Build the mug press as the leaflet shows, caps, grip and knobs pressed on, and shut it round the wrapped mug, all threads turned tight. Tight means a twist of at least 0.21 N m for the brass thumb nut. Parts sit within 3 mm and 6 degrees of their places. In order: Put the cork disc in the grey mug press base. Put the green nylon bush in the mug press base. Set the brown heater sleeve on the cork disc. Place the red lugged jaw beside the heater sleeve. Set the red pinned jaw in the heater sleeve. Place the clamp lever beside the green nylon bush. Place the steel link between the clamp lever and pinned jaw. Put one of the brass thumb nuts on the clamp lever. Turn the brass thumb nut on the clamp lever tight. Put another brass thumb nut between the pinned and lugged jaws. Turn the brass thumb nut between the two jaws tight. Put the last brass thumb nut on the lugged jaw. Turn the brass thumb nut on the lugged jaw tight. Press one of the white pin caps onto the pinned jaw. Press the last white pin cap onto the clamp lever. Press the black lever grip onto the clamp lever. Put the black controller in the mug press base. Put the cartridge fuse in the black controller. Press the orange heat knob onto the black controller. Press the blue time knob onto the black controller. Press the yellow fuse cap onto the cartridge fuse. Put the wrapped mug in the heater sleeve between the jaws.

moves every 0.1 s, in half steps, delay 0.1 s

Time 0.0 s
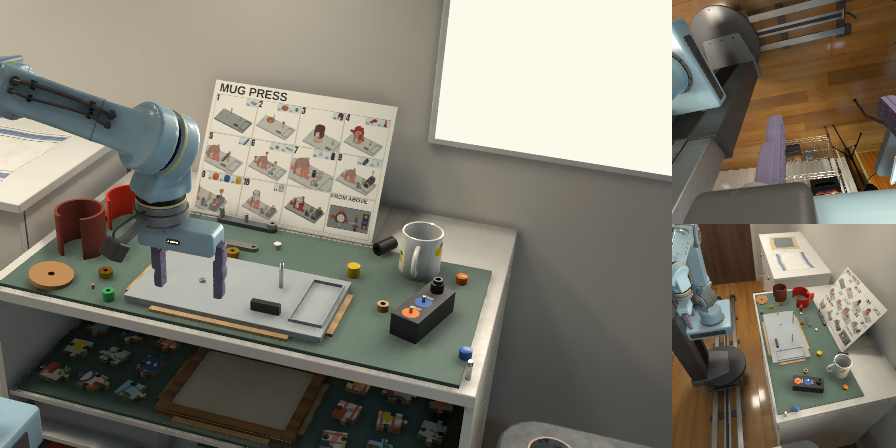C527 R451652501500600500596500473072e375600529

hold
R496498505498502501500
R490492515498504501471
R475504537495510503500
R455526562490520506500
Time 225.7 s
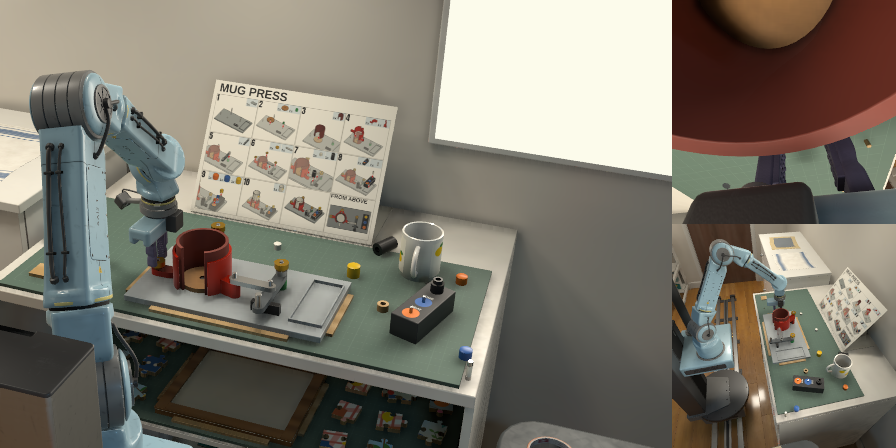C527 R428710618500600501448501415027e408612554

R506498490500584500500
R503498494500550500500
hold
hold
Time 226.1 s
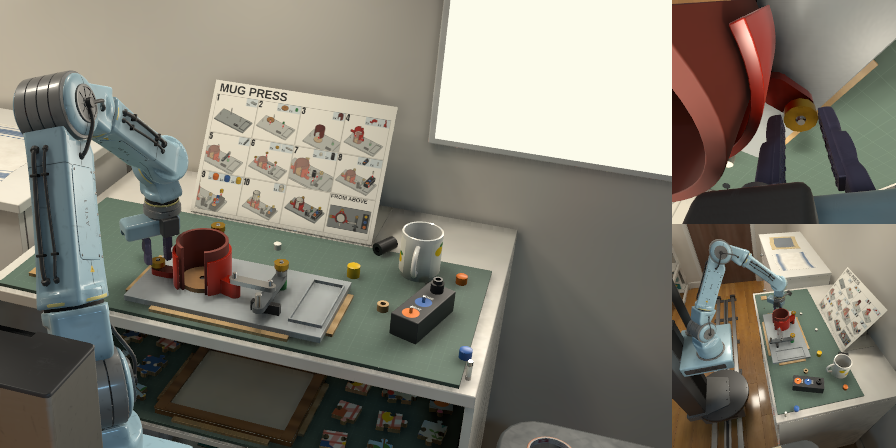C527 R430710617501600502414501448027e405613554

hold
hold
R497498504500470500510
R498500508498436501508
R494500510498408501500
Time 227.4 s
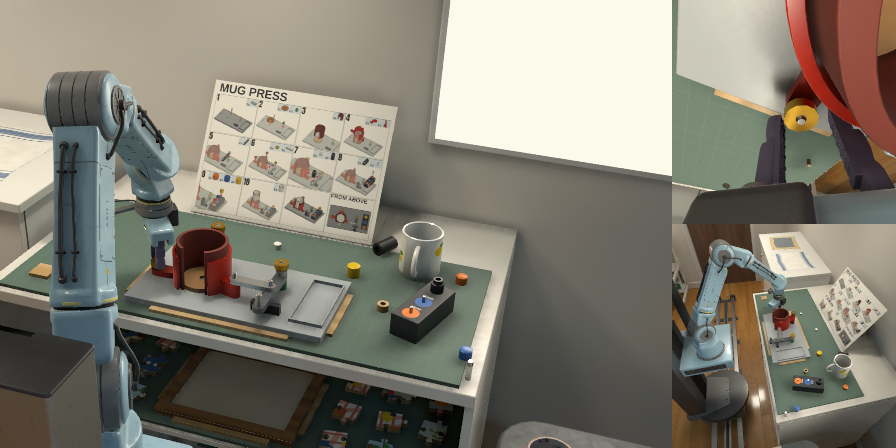C527 R426709618500600501540501408035e416611553

R507500501500564500500
R512500500498592501500
R513500499500612500495
R515500494500620500500
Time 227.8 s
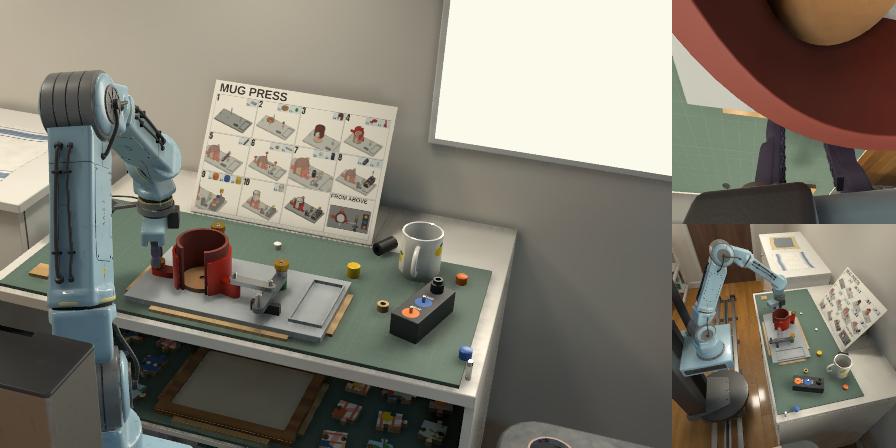C527 R427709618500600501500501400027e413611554

R497500499500484500490
hold
R494500501500458500504
R498500501
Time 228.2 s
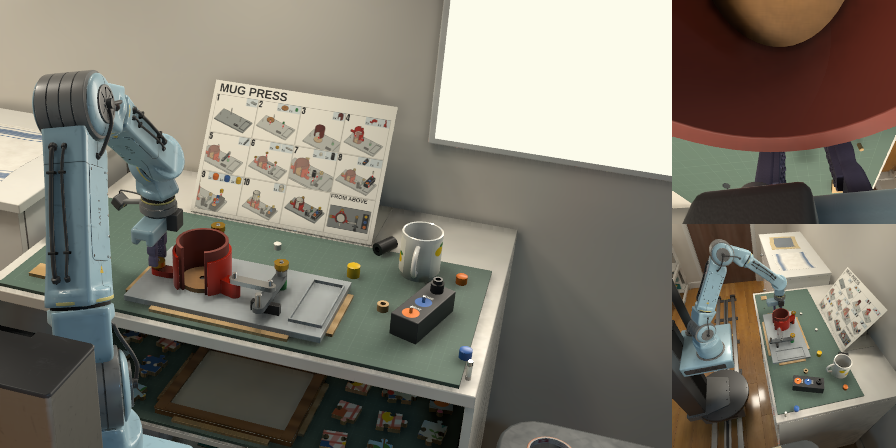C527 R428709618500600502481502402026e412612554

hold
R500500500500500500490
hold
hold
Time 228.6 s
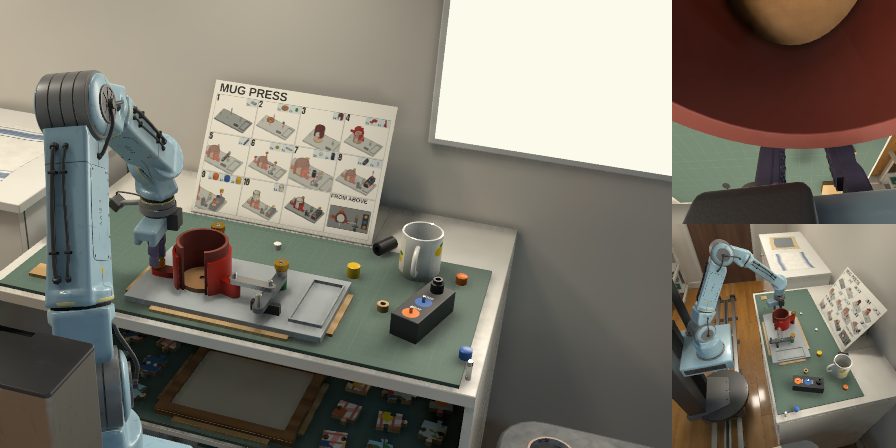C527 R427709618500600502484502401026e412612554

R500500500498506501500
R502500499498514501500
hold
R500500500500504500500
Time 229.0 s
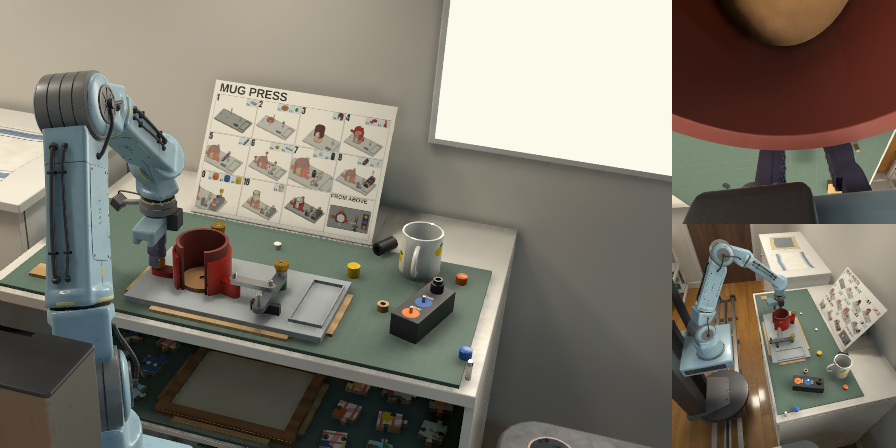C527 R428709618500600501478501402025e412612554

hold
hold
hold
R496500505500464500510
R491500508500428500500
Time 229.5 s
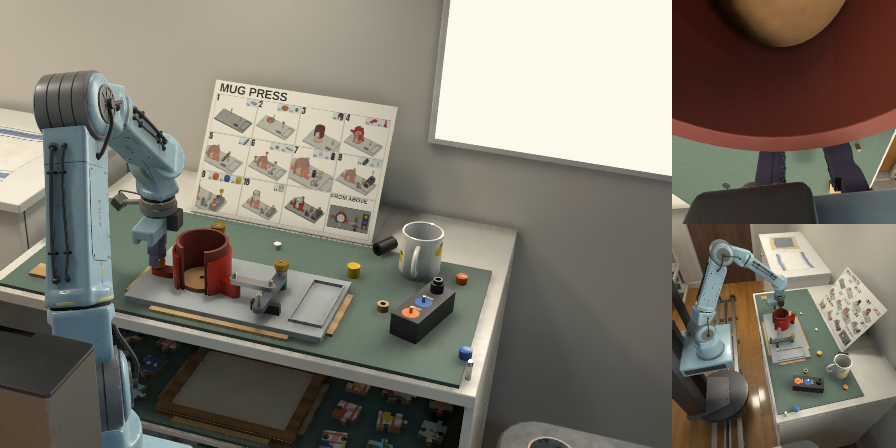C527 R428709618500600501478501403025e412612554

R489500504500414500500
R491500496500420500500
R496500493500452500500
R500500496500490500488
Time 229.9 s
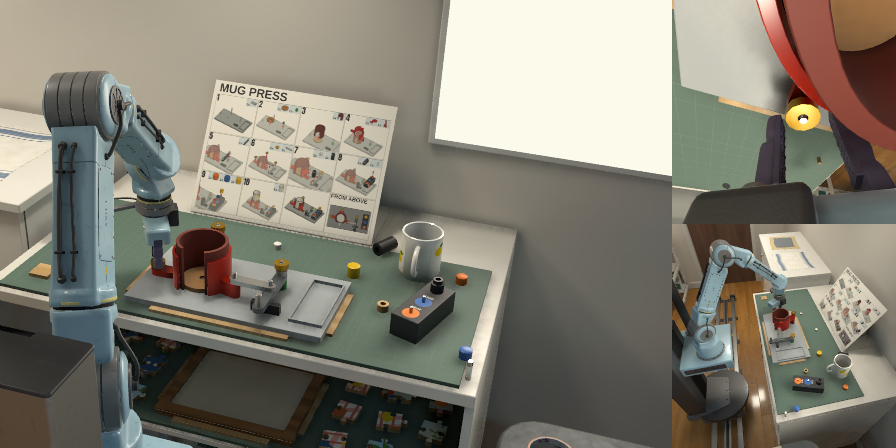C527 R426709618500600501534501406035e415611554

R503500498500530500500
R507500501500564500500
R512500500500592500492
R512500498500610500500
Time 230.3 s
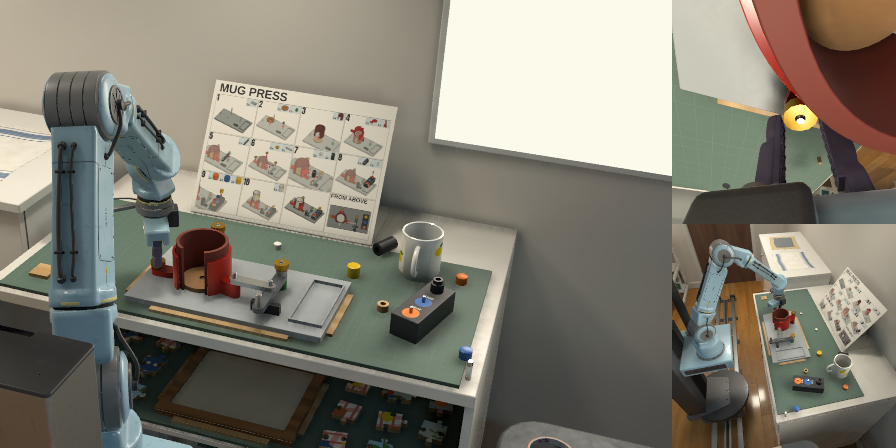C527 R426709618500600501518501402027e414611554

R513500495500620500500
R500500500500490500500
hold
R496500500500462500504
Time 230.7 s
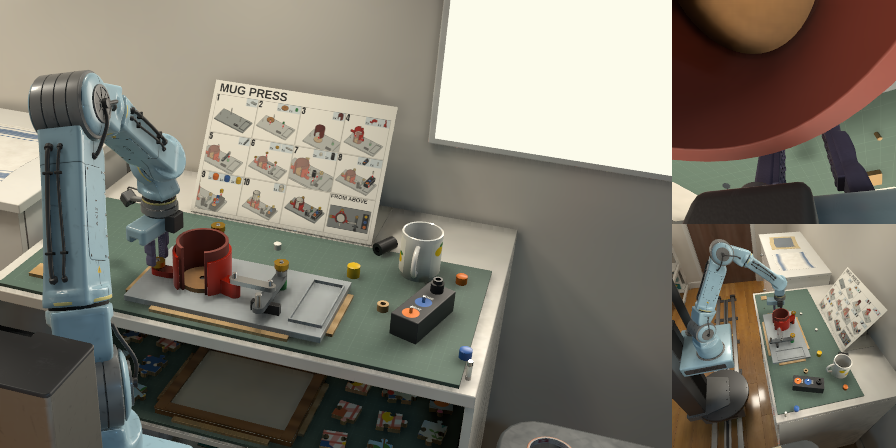C527 R428709618500600501467501406027e411612554

hold
hold
R500500500500500500490
hold
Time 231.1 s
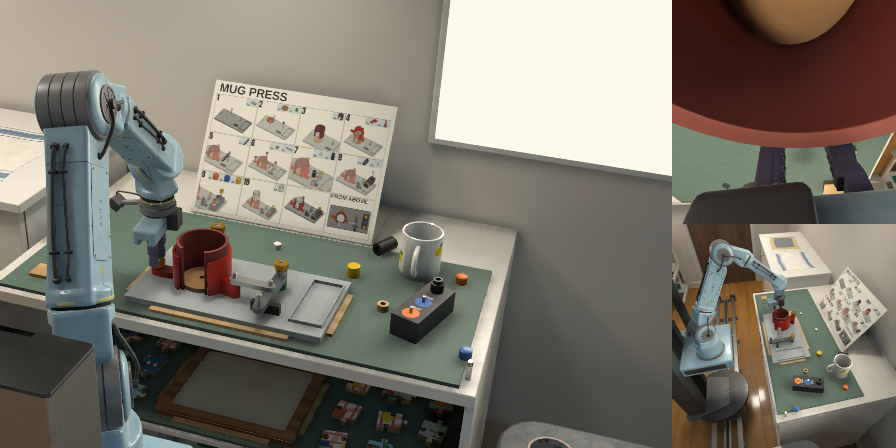C527 R427709618500600501483501401027e412612554

hold
R502500499500506500500
R502500499500514500500
R502500499500512500500
